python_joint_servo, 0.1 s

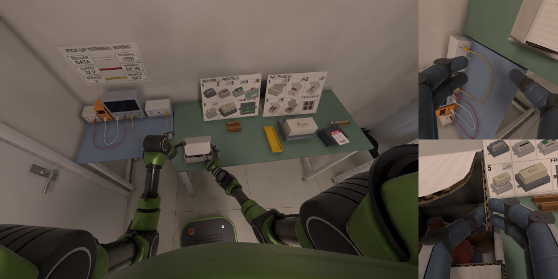R joints -16 -4 57 143 -42 -61, 557 -77 107, 100 0 -2, 0 -100 0, 0, tips 0 -8 144, 12 7 144, -12 8 146. L joints -11 -3 114 8 -99 18, 552 120 239, 77 -8 -64, -64 -20 -74, 49, tips 0 34 145, 12 -32 147, -12 -32 146. Torso joints 831. Base. Camera 100 -9 972, 51 -7 -86, -13 -99 0
right.servo_j([-0.285, -0.072, 1.003, 2.504, -0.732, -1.057])
right.gripper.move(0.000)
right.move_thumb(0.000, -0.008, 0.144)
right.move_index(0.012, 0.007, 0.144)
right.move_middle(-0.012, 0.008, 0.146)
left.servo_j([-0.200, -0.053, 1.990, 0.148, -1.720, 0.323])
left.gripper.move(0.049)
left.move_thumb(0.000, 0.034, 0.145)
left.move_index(0.012, -0.032, 0.147)
left.move_middle(-0.012, -0.032, 0.146)
torso.move(0.831)
base.move(0.000, 0.000, 0.000)

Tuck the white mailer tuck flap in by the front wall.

right.servo_j([-0.285, -0.070, 1.001, 2.503, -0.732, -1.059])
right.move_thumb(0.000, -0.002, 0.141)
right.move_index(0.012, -0.004, 0.138)
right.move_middle(-0.012, 0.005, 0.145)
left.servo_j([-0.412, -0.011, 1.949, 0.018, -1.792, 0.444])
left.move_index(0.012, -0.032, 0.146)
